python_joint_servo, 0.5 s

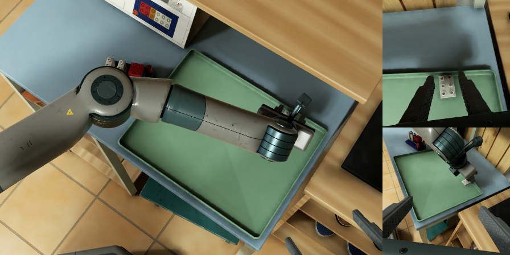R joints 27 66 4 119 -76 83 -19, 528 -356 244, 41 64 -65, 84 -54 0, 128. L joints 87 -12 -102 59 -124 74 87, 778 -167 43, 60 7 -80, 12 -99 0, 46. Torso joints 667. Camera 293 -239 1140, 27 22 -94, 59 -81 -2
right.servo_j([0.479, 1.151, 0.075, 2.077, -1.325, 1.442, -0.338])
right.gripper.move(0.128)
left.servo_j([1.525, -0.209, -1.781, 1.032, -2.165, 1.287, 1.518])
left.gripper.move(0.046)
torso.move(0.667)

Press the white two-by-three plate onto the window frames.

right.servo_j([0.478, 1.150, 0.076, 2.076, -1.324, 1.442, -0.339])
left.servo_j([1.522, -0.207, -1.786, 1.033, -2.172, 1.283, 1.524])
